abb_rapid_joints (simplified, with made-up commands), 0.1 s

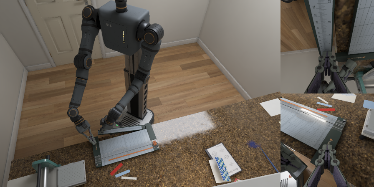R joints 46 -13 12 52 -46 82, 600 87 35, 24 73 -64, 95 -31 0, 0. L joints 6 -6 83 18 -72 122, 515 84 32, 29 -40 -87, 81 58 0, 0. Torso joints 931. Camera 865 566 1101, -56 -30 -78, -48 88 1
T_ROB_R: MoveAbsJ [45.9,-12.9,11.5,51.9,-46.4,82.2], v10, fine, tool0;
T_ROB_R: g_MoveTo 0.0;
T_ROB_L: MoveAbsJ [5.9,-6.3,83.2,18.4,-72.2,122.2], v10, fine, tool0;
T_ROB_L: g_MoveTo 0.0;
Set_torso [931.2];

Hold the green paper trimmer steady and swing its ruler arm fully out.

T_ROB_R: MoveAbsJ [45.6,-12.7,11.1,51.4,-46.1,82.2], v150, fine, tool0;
T_ROB_L: MoveAbsJ [2.7,-6.3,85.2,23.0,-73.0,114.5], v200, fine, tool0;
Set_torso [930.1];
